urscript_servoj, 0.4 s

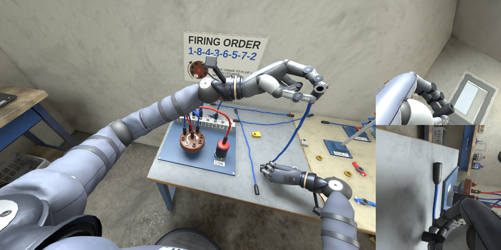R joints 1 20 13 96 77 -81 -137, 498 -255 27, 75 26 -61, -33 95 1, 10, tips 15 31 124, 24 55 126, 6 56 125, -10 40 58, -21 41 53. L joints 60 16 -56 101 137 -25 2, 414 -160 475, -62 -79 0, -68 53 -50, 11, tips 15 -32 125, 24 -57 125, 6 -59 125, -10 -43 56, -22 -42 51. Torso joints 709. Base. Camera 127 19 639, 65 16 -74, 24 -97 0
servoj([0.0120, 0.3432, 0.2262, 1.6729, 1.3515, -1.4087, -2.3909]) # right
rq_move(229) # right
set_thumb([0.015, 0.031, 0.124]) # right
set_index([0.024, 0.055, 0.126]) # right
set_middle([0.006, 0.056, 0.125]) # right
set_ring([-0.010, 0.040, 0.058]) # right
set_little([-0.021, 0.041, 0.053]) # right
servoj([1.0465, 0.2839, -0.9777, 1.7652, 2.3846, -0.4386, 0.0336]) # left
rq_move(225) # left
set_thumb([0.015, -0.032, 0.125]) # left
set_index([0.024, -0.057, 0.125]) # left
set_middle([0.006, -0.059, 0.125]) # left
set_ring([-0.010, -0.043, 0.056]) # left
set_little([-0.022, -0.042, 0.051]) # left
set_torso([0.709])
set_base([0.000, 0.000, 0.0000])

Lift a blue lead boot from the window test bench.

servoj([0.0408, 0.3661, 0.2294, 1.7064, 1.3671, -1.4523, -2.3408]) # right
rq_move(255) # right
set_thumb([0.017, 0.050, 0.118]) # right
set_index([0.021, 0.044, 0.122]) # right
set_middle([0.005, 0.048, 0.121]) # right
set_ring([-0.010, 0.042, 0.056]) # right
set_little([-0.021, 0.042, 0.051]) # right
servoj([1.0770, 0.2885, -0.9890, 1.7176, 2.3830, -0.5577, -0.0566]) # left
rq_move(255) # left
set_thumb([0.019, -0.054, 0.117]) # left
set_index([0.021, -0.043, 0.119]) # left
set_middle([0.006, -0.054, 0.123]) # left
set_ring([-0.011, -0.043, 0.055]) # left
set_base([0.000, 0.000, 0.0002])
